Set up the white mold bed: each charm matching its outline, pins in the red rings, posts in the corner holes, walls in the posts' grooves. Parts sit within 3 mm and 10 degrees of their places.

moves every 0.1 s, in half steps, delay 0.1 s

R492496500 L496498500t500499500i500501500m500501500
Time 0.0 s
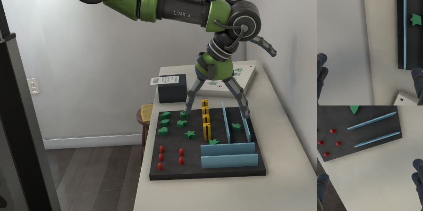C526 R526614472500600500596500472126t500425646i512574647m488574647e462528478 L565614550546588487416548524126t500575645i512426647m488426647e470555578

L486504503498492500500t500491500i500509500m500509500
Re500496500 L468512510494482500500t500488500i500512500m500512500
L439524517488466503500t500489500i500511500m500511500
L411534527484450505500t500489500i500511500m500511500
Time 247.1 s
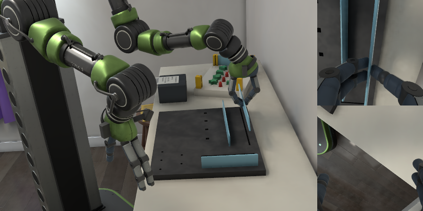C526 R470629439499600500563501422126t500425646i512574647m488574647e421544481 L556640537500600500600500494000t500507644i512492646m488492646e468591589

R492438506e502436498 L498440500e504440496
R492440506e502438498 L498440502e504442496
R492446506e498446502 L498448502e504442498
R492460506e504444498 L498462502e504452498
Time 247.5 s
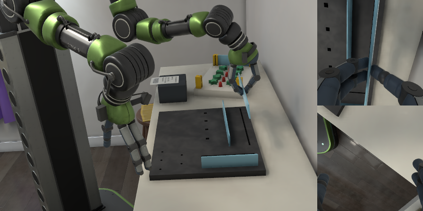C526 R470619439499600501563501422126t500425646i512574647m488574647e421534480 L556629537500600500600500494000t500507644i512492646m488492646e469581589

hold
R494490504
hold
hold
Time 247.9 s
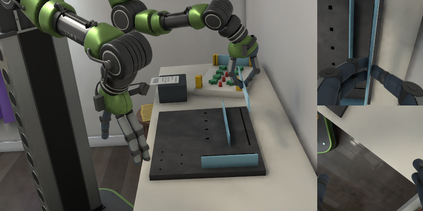C526 R470614439500600500563501422126t500425646i512574647m488574647e421527480 L556625537500600500600500494000t500507644i512492646m488492646e468575589

hold
hold
L498496508500488500500
L499496516500474500500
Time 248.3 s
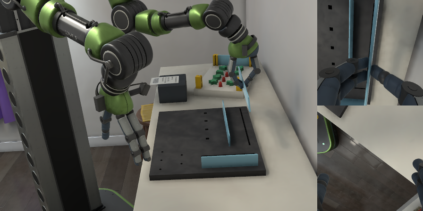C526 R470614439500600500563500422126t500425646i512574647m488574647e421527480 L556625537500600500600500494000t500507644i512492646m488492646e468575589

L500496530500454500500
L496498540500440500500
L493498550498428498500t500479488m500519490
L487496555496422494500
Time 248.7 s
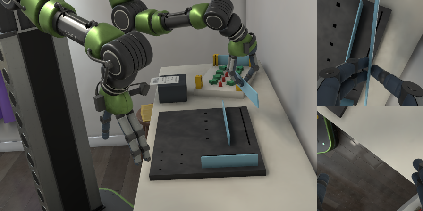C526 R470614439500600500563500422126t500425646i512574647m488574647e421527480 L556625542500600499598500520000t500507644i512492646m488492646e469575589

L481496559491420490500
L475496561489420489500
L472496564485420485500
L467496562483420483500
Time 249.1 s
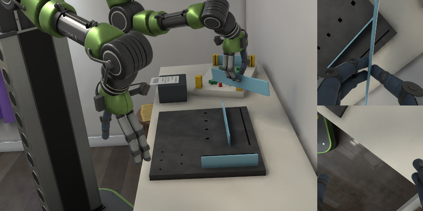C526 R470614439500600500563500422126t500425646i512574647m488574647e421527480 L553625552506600495578498562000t500507644i512492646m488492646e466576592

L463496562479422481500
L459496560477422481500
L457498562475424483500i500520489
L455498561473424483500
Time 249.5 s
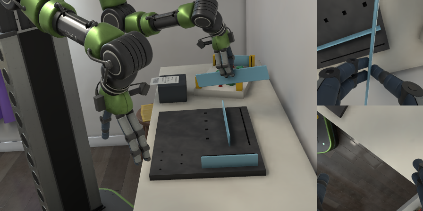C526 R470614439500600500563500422126t500425646i512574647m488574647e421527480 L548624562520597489542502591000t500507644i512492646m488492646e458579598

L453498559471424486500
L453498559469424488500
L453498557469424488500
L455498555467426490500
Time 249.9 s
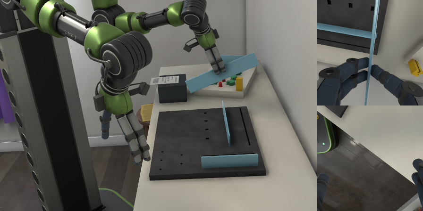C526 R470614439500600500563500422126t500425646i512574647m488574647e421527480 L541624572534593484500517599000t500507644i512492646m488492646e448580605

L457498552467426492500
L459498550466426494500
L463498548464426498500
L467498546464426500500
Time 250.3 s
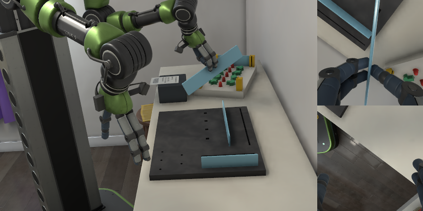C526 R470614439500600500563500422126t500425646i512574647m488574647e421527480 L534624580546588484460536585000t500507644i512492646m488492646e439580610

L472498544464426502500
L478496541464426502500
L484498539464426504500
L492496537464426504500
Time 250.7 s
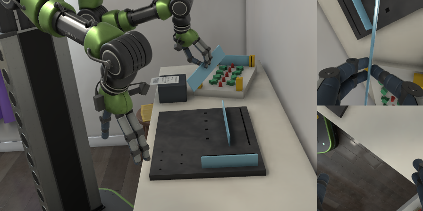C526 R470614439500600500563500422126t500425646i512574647m488574647e421527480 L530624588551585487430550551000t500507644i512492646m488492646e432579611

L498498534464426506500
L504498532464426506500
L512498531464426504500
L520496531464426504500
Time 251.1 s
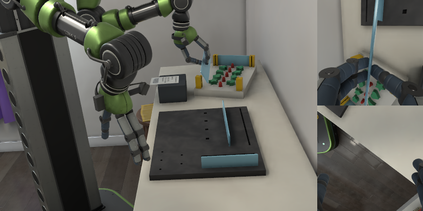C526 R470614439500600500563500422126t500425646i512574647m488574647e421527480 L531624593553584492416554505000t500507644i512492646m488492646e431579609

L528496532464426504500
L536496532464426506500
L542496532466426508500
L546496531467426510500
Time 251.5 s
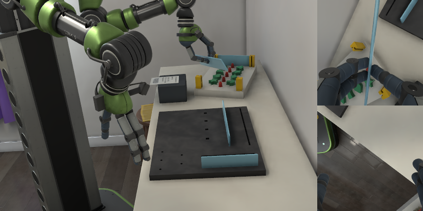C526 R470614439500600500563500422126t500425646i512574647m488574647e421527480 L536624599553585498422547459000t500507644i512492646m488492646e434579607

L552496533469424512500
L556496535469424514500
L560496535471424518500
L562496537473424518500
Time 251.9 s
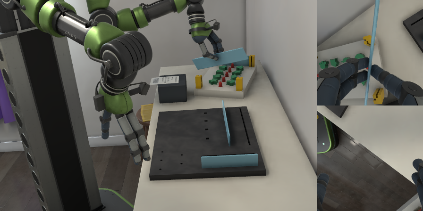C526 R470614439500600500563500422126t500425646i512574647m488574647e421527480 L544624603547588503442533425000t500507644i512492646m488492646e442580607

L562496539475424519500t500479489
L562496539477424521500
L562496541479424523500
L560496541481424525500
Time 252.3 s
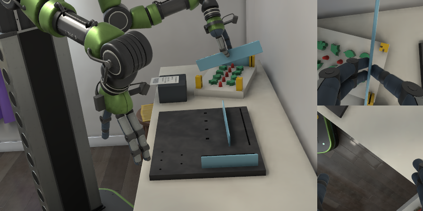C526 R470614439500600500563500422126t500425646i512574647m488574647e421527480 L556624610531595508484514402000t500507644i512493646m488492646e455579609

L558496543483424525500
L556496543485424525500
L555498545489422525500
L551498547491422523500
